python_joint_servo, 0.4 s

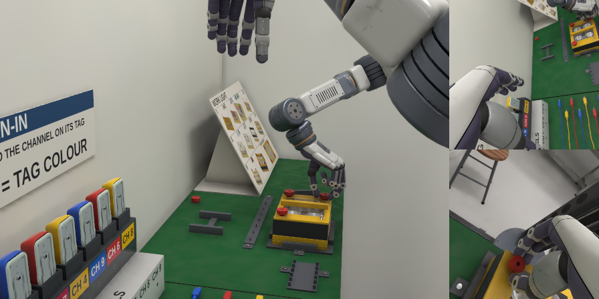R joints 52 58 -80 106 92 -99 -132, 334 -293 91, 0 1 -100, -100 0 0, 21, tips 15 24 124, 24 62 126, 7 58 126, -10 40 66, -22 39 59. L joints 77 68 -41 111 112 -91 -17, 440 270 479, 0 0 -100, -42 91 0, 96, tips 15 12 123, 21 -106 124, 4 -106 125, -13 -107 122, -28 -104 102. Torso joints 761. Base. Camera 307 1038 538, 20 -95 -25, -98 -22 2
right.servo_j([0.908, 1.004, -1.398, 1.842, 1.611, -1.723, -2.303])
right.gripper.move(0.021)
right.move_thumb(0.015, 0.024, 0.124)
right.move_index(0.024, 0.062, 0.126)
right.move_middle(0.007, 0.058, 0.126)
right.move_ring(-0.010, 0.040, 0.066)
right.move_little(-0.022, 0.039, 0.059)
left.servo_j([1.336, 1.182, -0.712, 1.935, 1.947, -1.586, -0.296])
left.gripper.move(0.096)
left.move_thumb(0.015, 0.012, 0.123)
left.move_index(0.021, -0.106, 0.124)
left.move_middle(0.004, -0.106, 0.125)
left.move_ring(-0.013, -0.107, 0.122)
left.move_little(-0.028, -0.104, 0.102)
torso.move(0.761)
base.move(0.000, 0.000, 0.000)

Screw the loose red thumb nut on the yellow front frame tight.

right.servo_j([0.844, 1.084, -1.324, 1.826, 1.724, -1.562, -2.083])
right.gripper.move(0.000)
right.move_thumb(0.017, 0.047, 0.119)
right.move_index(0.022, 0.050, 0.122)
right.move_middle(0.006, 0.048, 0.121)
right.move_ring(-0.010, 0.040, 0.063)
right.move_little(-0.021, 0.039, 0.057)
left.servo_j([1.337, 1.182, -0.712, 1.937, 1.947, -1.586, -0.294])
